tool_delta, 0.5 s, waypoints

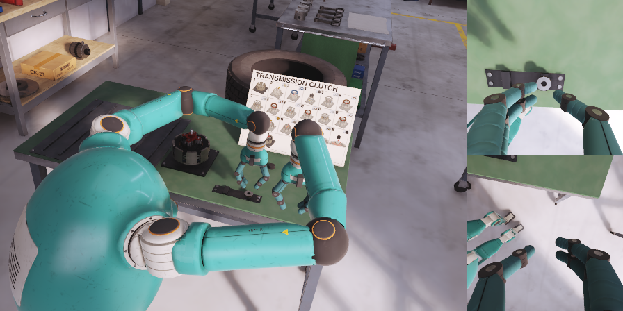R 224 774 892, 1 100 1, 100 0 -7, 32, tips 0 -25 145, 12 24 146, -12 24 147. L 129 888 1122, 0 100 -1, 96 0 -28, 25, tips 0 21 145, 12 -20 147, -12 -20 147. Base. Camera 945, 5 57 82, 100 -8 0

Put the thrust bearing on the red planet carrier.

R500500500500500500501t500499500i500500500m500500500 L501498542500500500506t500503501i500497500m500497500 B500500500
